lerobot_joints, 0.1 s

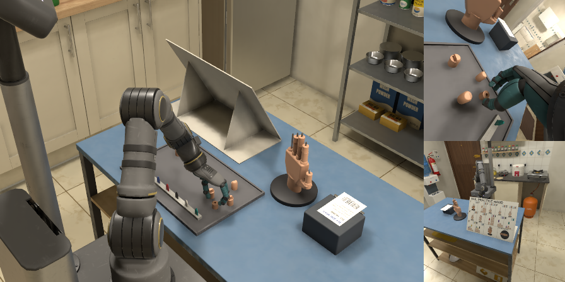R joints -47 34 -8 109 -36 58 135, 408 152 44, 0 0 -100, 34 -94 0, 28, tips 13 19 104, 20 59 105, 5 60 105. Torso joints 575. Base. Camera -356 -737 1111, 52 61 -59, 76 -65 0
{"j1.pos": -46.7, "j2.pos": 33.6, "j3.pos": -8.3, "j4.pos": 108.9, "j5.pos": -36.4, "j6.pos": 57.6, "j7.pos": 134.9, "grip.pos": 35, "thumb_x.pos": 12.7, "thumb_y.pos": 18.7, "thumb_z.pos": 104.2, "index_x.pos": 20.2, "index_y.pos": 59.5, "index_z.pos": 105.4, "middle_x.pos": 5.5, "middle_y.pos": 60.0, "middle_z.pos": 105.1, "t1.pos": 575.0, "forward.pos": 0.0, "left.pos": 0.0, "turn_left.pos": 0.0}

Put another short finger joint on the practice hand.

{"j1.pos": -46.5, "j2.pos": 36.3, "j3.pos": -8.4, "j4.pos": 108.7, "j5.pos": -37.0, "j6.pos": 55.4, "j7.pos": 136.4, "grip.pos": 35, "thumb_x.pos": 12.8, "thumb_y.pos": 19.2, "thumb_z.pos": 104.0, "index_x.pos": 20.2, "index_y.pos": 59.5, "index_z.pos": 105.4, "middle_x.pos": 5.4, "middle_y.pos": 60.2, "middle_z.pos": 105.0, "t1.pos": 575.0, "forward.pos": 0.1, "left.pos": 0.0, "turn_left.pos": 0.0}
